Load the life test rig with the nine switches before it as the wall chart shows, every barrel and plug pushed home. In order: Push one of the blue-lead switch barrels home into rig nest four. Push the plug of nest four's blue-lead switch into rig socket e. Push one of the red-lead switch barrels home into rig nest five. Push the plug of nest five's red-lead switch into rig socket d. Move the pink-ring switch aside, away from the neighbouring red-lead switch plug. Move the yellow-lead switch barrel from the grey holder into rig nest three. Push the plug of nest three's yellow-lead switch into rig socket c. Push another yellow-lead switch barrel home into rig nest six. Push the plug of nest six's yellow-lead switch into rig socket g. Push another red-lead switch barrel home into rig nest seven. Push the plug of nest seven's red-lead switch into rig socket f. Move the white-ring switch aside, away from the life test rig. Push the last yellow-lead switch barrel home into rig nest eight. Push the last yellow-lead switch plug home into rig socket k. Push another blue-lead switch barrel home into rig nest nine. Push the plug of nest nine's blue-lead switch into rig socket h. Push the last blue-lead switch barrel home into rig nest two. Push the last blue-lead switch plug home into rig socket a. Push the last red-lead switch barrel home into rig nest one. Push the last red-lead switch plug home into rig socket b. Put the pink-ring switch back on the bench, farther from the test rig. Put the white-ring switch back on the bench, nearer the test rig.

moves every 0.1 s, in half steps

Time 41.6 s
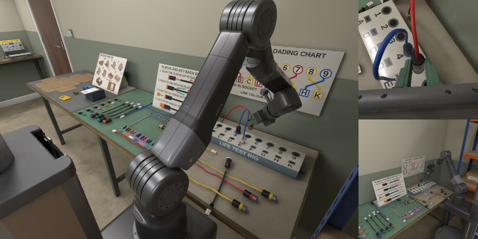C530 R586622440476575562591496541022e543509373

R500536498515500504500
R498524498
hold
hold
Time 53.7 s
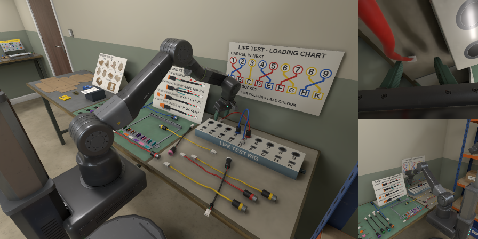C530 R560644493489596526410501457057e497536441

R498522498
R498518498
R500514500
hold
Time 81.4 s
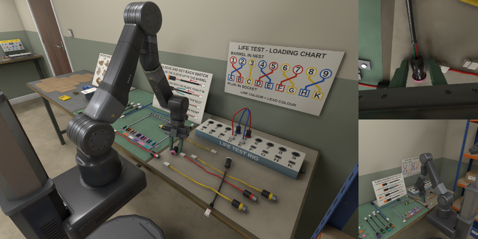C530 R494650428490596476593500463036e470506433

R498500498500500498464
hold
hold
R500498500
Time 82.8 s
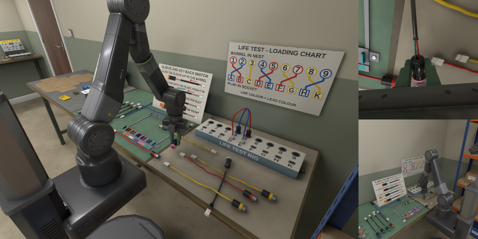C530 R494638429499600498594500465022e462496421

R501428512543490485500
R501436514541486488500
R500442514537480490500
R498446516535476492500
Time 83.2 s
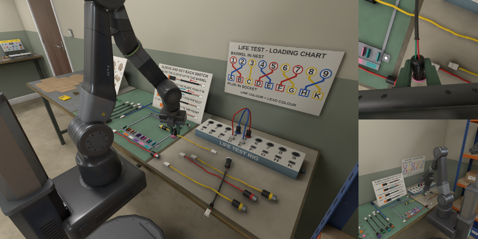C530 R494624432506596527597500477022e450487403

R494454519532470495500
R492462521528462495500
R491470525522454498500
R489478527516446500500
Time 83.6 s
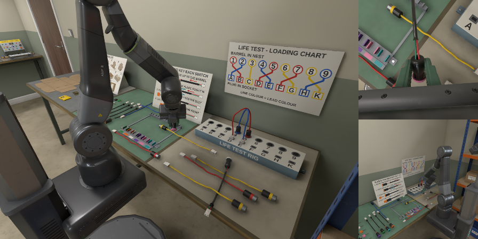C530 R493617437497589545600500506022e447485395

R487492528506438501500
R485506526496434500500
R486524522485438494500
R490538515476446486500
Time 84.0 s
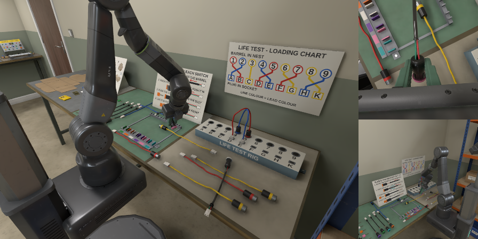C530 R490620442480592534587500550022e453487401

R495554507468456479500
R500566502463466472500
R504572498462476468500
R503572494464484466500
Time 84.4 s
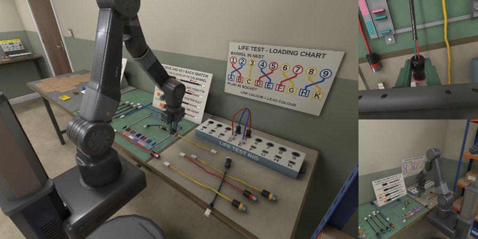C530 R490634442494600504572501569022e456492417

R505564493471490469500
R504554496477494472500
R503544494482498480500
R502536496486500483500
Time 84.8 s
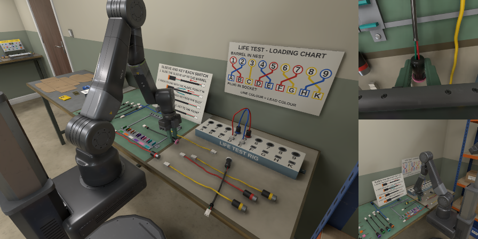C530 R491645442512598487569501572022e457500433

R502526496491500489500
R500518496493500493500
R500512496495500494500
R500508498497500494500
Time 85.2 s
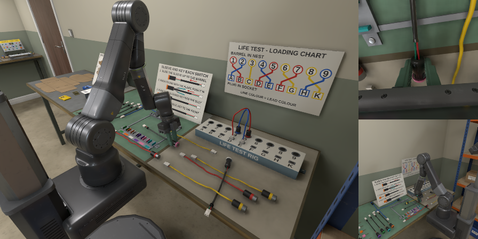C530 R492649441518597482569500572022e459505439

R500504498
hold
hold
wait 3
R500498498
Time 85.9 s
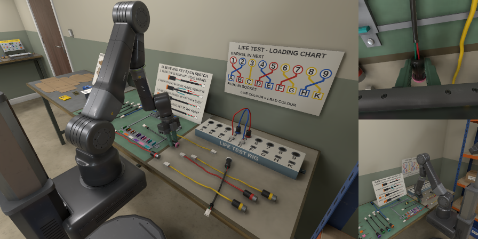C530 R492650441519597482569500572022e459505439

hold
R500498498
hold
R500498498
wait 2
R500500498500500500516
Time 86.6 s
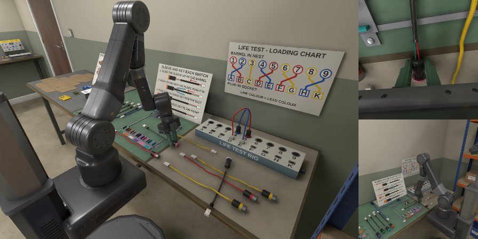C530 R492650441519597482569500572022e459505439

hold
hold
hold
hold
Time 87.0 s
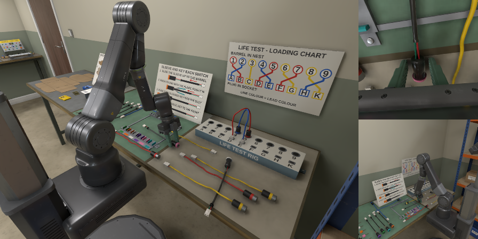C530 R492650441519597482569500572038e459505439

hold
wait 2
R498488500500500500497
R496474502
R493452507500502500500
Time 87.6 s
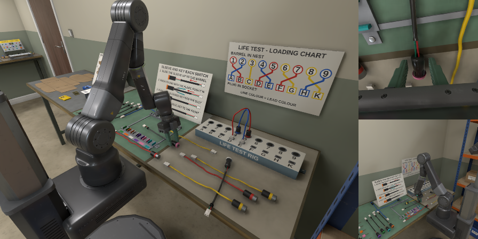C530 R492647441519597482569500572035e457504438

R491434509498506498500
R492428515498520498500
R494434519496534496500
R497450526491552495500
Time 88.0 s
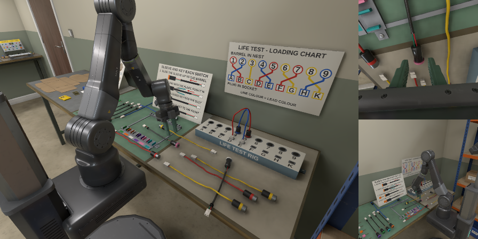C530 R490633445517596478579500562035e449496429

R497468532489568495500
R498484536485580496500
R500494536484586498500
R500500536486588500500
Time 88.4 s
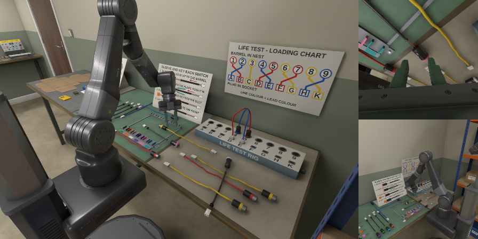C530 R490629452503593462600500509035e451500435

R497502532486586501500
R497502530486586503500
R497504530487588507500
R495504527487588509500
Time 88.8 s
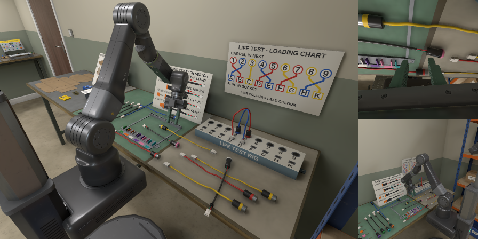C530 R489629460475588460585500447035e460507441

R492504523489586511500
R490500519491586511500
R488496515493588513500
R488492515498588514500
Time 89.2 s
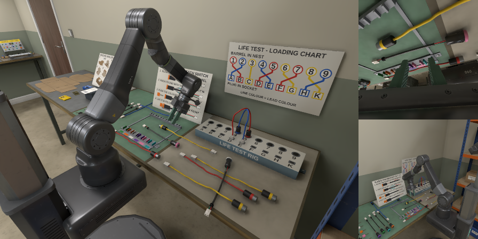C530 R487630464447582480535500406035e470511439

R488488515500586514500
R488482515502586516500
R490482519503586514500
R492490521503578512500
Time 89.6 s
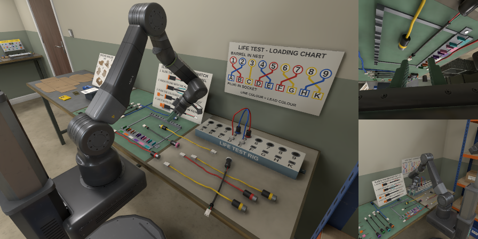C530 R485627468437576519472500404035e474506429

R492502519505566510500
R494520517505550508500
R495534513505534506500
R495536507502518502500
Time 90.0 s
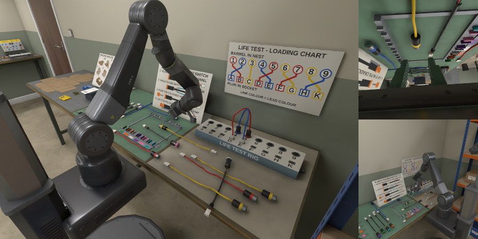C530 R484631472445571544437500422035e477506426

R494528501
R496514500
hold
hold
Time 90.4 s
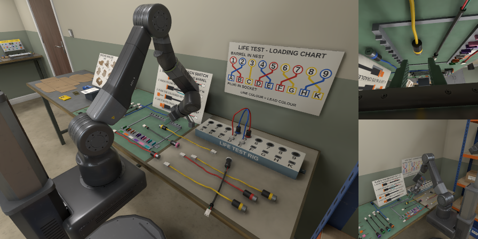C530 R483635473446571546435500424035e478508427

hold
R493510507
R485526514500502500500
R480538518
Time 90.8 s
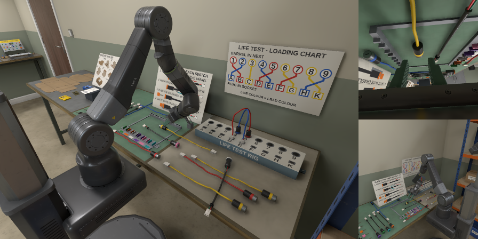C530 R482638475447571546435500424035e479510429

R476540517
R479534514
R487526509
R489520507
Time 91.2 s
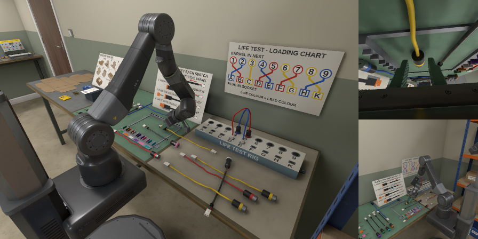C530 R478646478447571546434500424035e481515435

R489520507
R490516505
R494512505
hold
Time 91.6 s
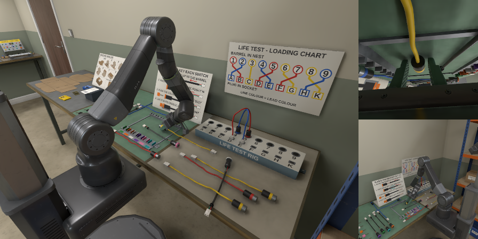C530 R476649479447571546435500424035e482517438

hold
R498498498500500500465
hold
hold
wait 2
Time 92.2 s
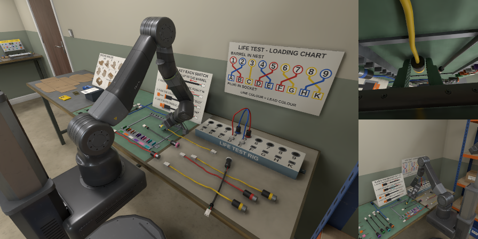C530 R476649479446571546435500424023e482518438

hold
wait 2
R500490498
R500478498
R504460496500500498500
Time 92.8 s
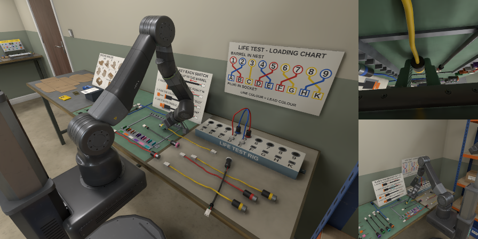C530 R476647479447571546435500424022e481516437

R509442493498502496500
R519422488495502494500
R526406481493502491500
R535394472489504487500
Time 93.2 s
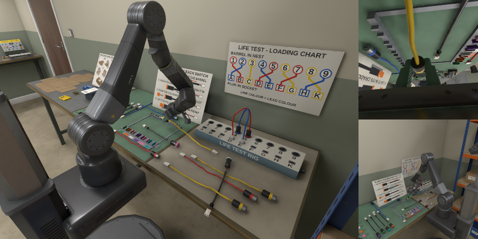C530 R480631477450575544434500425022e472504427

R541390465486504485500
R546390459484504484500
R553392452482506482500
R563394449482506482500
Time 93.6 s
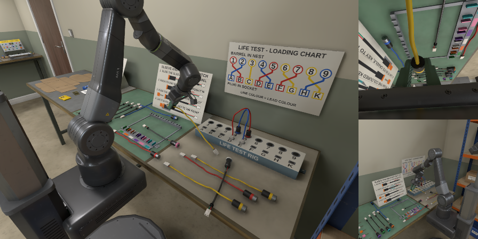C530 R491608468462585537431500428022e457491412

R573396450480506480500
R584402459478508480500
R591406468478508478500
R596410480478506478500
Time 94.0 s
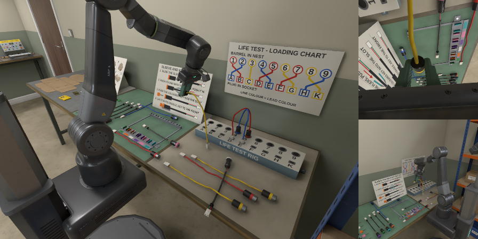C530 R508586459477594525427500432022e451487403

R597414488476506478500
R595420490476504478500
R593424488476500478500
R589428484478494478500
